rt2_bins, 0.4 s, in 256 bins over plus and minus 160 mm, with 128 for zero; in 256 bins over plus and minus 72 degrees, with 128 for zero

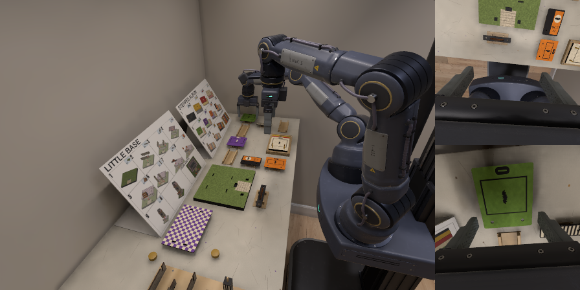R 562 -538 44, 0 0 -100, -100 2 0, 98. L 376 42 311, 0 0 -100, 0 -100 0, 110. Camera 311 746 667, 29 -80 -53, -95 -30 -7

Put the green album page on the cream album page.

0 129 129 116 128 128 128 27 128 128 128 128 128 128 0
